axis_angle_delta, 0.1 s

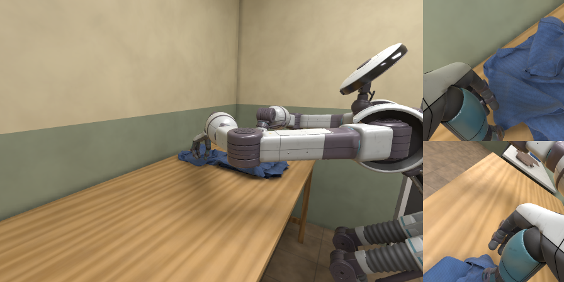R 568 129 95, 0 0 -100, 2 100 0, 35, tips 21 30 153, 30 86 155, 6 86 154. L 909 162 63, -1 1 -100, -100 1 1, 29, tips 21 -33 153, 30 -82 155, 6 -82 154. Base. Camera 205 1107 454, 54 -81 -24, -83 -56 0

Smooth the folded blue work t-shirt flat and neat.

right position: 0.0 0.2 -2.1; rotation: 0.95 0.29 -0.15 0.2; gripper: 3.5; thumb: 0.0 0.0 0.0; index: 0.0 0.0 0.0; middle: 0.0 0.0 0.0
left position: 0.2 0.0 -1.9; rotation: -0.20 -0.98 0.00 0.2; gripper: 2.9; thumb: 0.0 0.0 0.0; index: 0.0 0.0 0.0; middle: 0.0 0.1 0.0
base: 0.0 0.0 0.0
